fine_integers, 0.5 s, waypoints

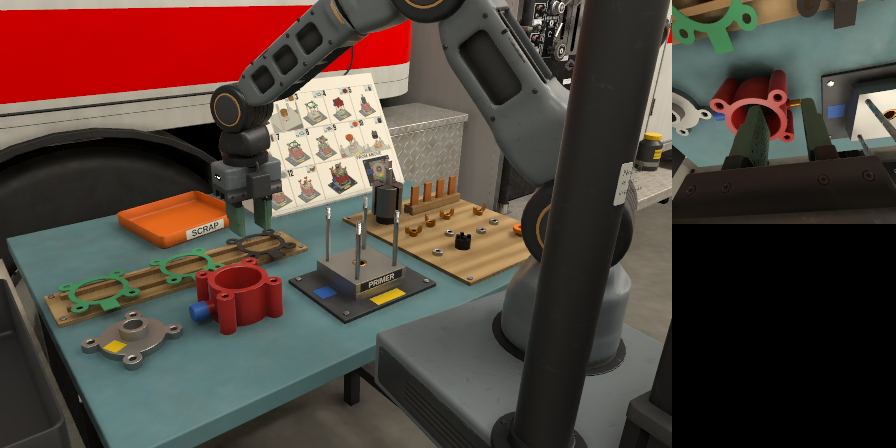R 470 248 114, 0 0 -100, 12 -99 0, 35. Base. Camera -316 539 466, 80 -46 -39, -49 -87 1
47012,24828,11382,31316,1914,-35,3473,0,0,0

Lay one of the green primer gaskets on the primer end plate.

49972,31989,4498,31395,1725,111,3473,-63,0,7
